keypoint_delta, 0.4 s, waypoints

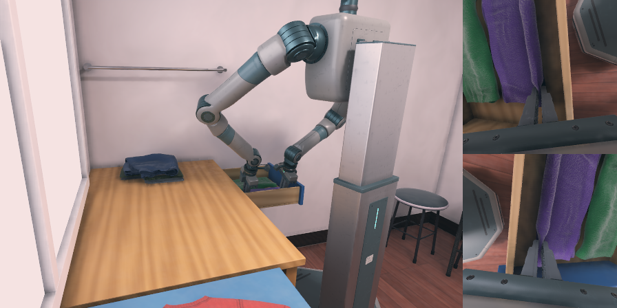R 292 670 1549, -10 95 30, -31 -32 89, 9. L 88 671 1477, -10 95 30, 32 31 -89, 8. Base. Camera 1335, 1 28 96, 100 -3 0

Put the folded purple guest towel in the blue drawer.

R499497505511507468500503500 L499497505511507468499502501 B500500500
